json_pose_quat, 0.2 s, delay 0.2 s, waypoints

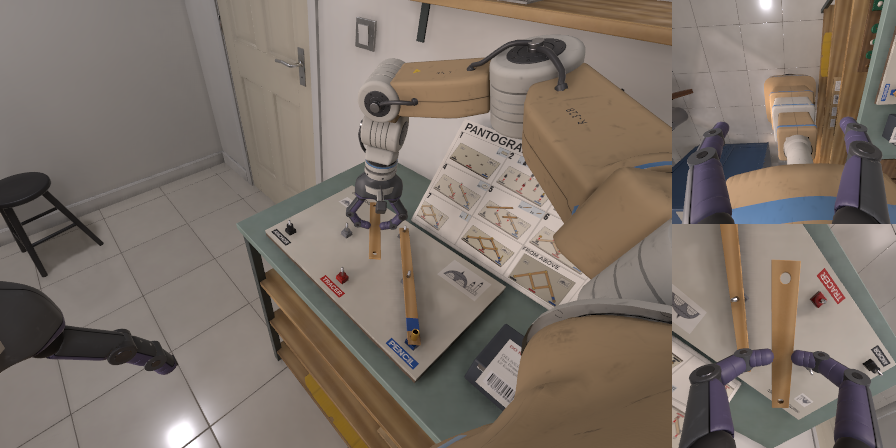R 434 -462 140, 1 -1 -100, 71 70 0, 18, tips 0 -19 130, 0 15 131. L 283 48 351, -1 0 -100, 0 -100 0, 126, tips 0 75 146, 0 -74 147. Base. Head -40 42. Camera 83 -57 636, 56 -48 -67, -64 -77 0
{"right": {"position": [0.434, -0.462, 0.140], "rotation": [0.006, 0.384, 0.923, -0.003], "gripper": 0.018, "thumb": [0.000, -0.019, 0.130], "index": [0.000, 0.015, 0.131]}, "left": {"position": [0.283, 0.048, 0.351], "rotation": [0.002, -1.000, -0.001, 0.005], "gripper": 0.126, "thumb": [0.000, 0.075, 0.146], "index": [0.000, -0.074, 0.147]}, "base": [0.000, 0.000, 0.000], "head": [-0.699, 0.735]}

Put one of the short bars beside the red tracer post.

{"right": {"position": [0.433, -0.462, 0.140], "rotation": [0.005, 0.379, 0.925, -0.003], "gripper": 0.003, "thumb": [0.000, -0.015, 0.128], "index": [0.000, 0.009, 0.127]}, "left": {"position": [0.283, 0.048, 0.350], "rotation": [0.000, -1.000, 0.000, 0.001]}, "base": [0.029, 0.000, 0.000], "head": [-0.685, 0.737]}
